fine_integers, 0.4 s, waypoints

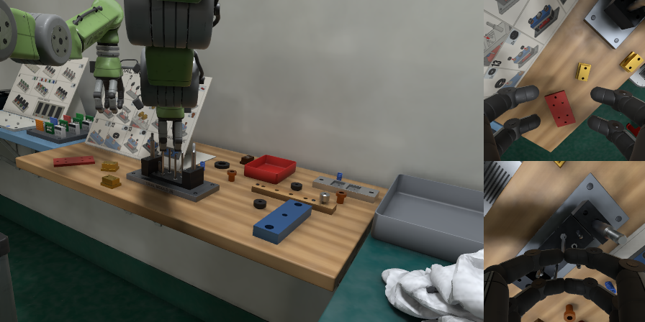R 499 169 92, -1 0 -100, 71 70 0, 0, tips 18 -8 131, 18 7 131, -18 6 130, -18 -6 130. L 507 397 164, 0 0 -100, -79 -61 0, 54, tips 18 35 135, 18 -35 135, -18 -35 134, -18 35 135. Base. Camera -211 -455 388, 82 47 -32, 51 -86 7
49889,16908,9229,-12042,-28947,16,0,1844,-787,13083,1842,739,13121,-1842,572,13008,-1842,-602,13044,50685,39713,16426,28122,-13897,5,5401,1845,3507,13466,1842,-3494,13493,-1842,-3508,13439,-1842,3524,13460,0,0,0

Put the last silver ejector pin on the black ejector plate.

49904,16964,9081,-12045,-28949,2,0,1844,-687,13083,1842,489,13021,-1842,372,12958,-1842,-402,12993,50669,39700,16438,28119,-13896,6,5430,1845,3486,13534,1842,-3568,13447,-1842,-3539,13446,-1842,3485,13518,6,4,1
